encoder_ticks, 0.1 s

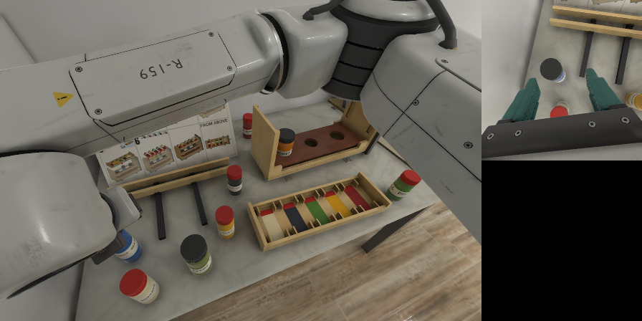R joints 12 99 -92 113 -116 80 83, 738 321 190, 52 20 -83, 37 -93 0, 70. Torso joints 379. Base. Head -20 46. Camera 518 168 501, 65 -24 -72, -34 -94 0
2188,3173,1004,3333,727,2954,2995,70,379,0,0,2048,1820,2571

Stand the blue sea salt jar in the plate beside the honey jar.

2153,3149,982,3312,693,2943,3004,70,379,0,0,2048,1820,2572
